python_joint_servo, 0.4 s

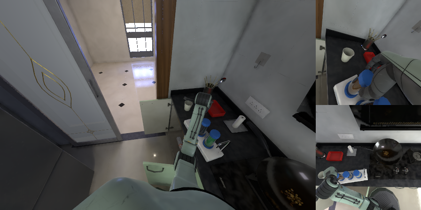R joints -26 32 106 -10 -100 12, 665 260 183, 6 2 -100, 99 15 6, 64, tips 20 14 149, 31 97 150, 8 98 150, -13 48 79. Torso joints 590. Base. Camera 84 62 766, 48 54 -69, 75 -66 0
arm.servo_j([-0.446, 0.566, 1.858, -0.180, -1.737, 0.202])
arm.gripper.move(0.064)
arm.move_thumb(0.020, 0.014, 0.149)
arm.move_index(0.031, 0.097, 0.150)
arm.move_middle(0.008, 0.098, 0.150)
arm.move_ring(-0.013, 0.048, 0.079)
torso.move(0.590)
base.move(0.000, 0.000, 0.000)

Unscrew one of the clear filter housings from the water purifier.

arm.servo_j([-0.612, 0.653, 1.668, -0.697, -1.881, 0.771])
arm.gripper.move(0.065)
arm.move_middle(0.008, 0.097, 0.150)
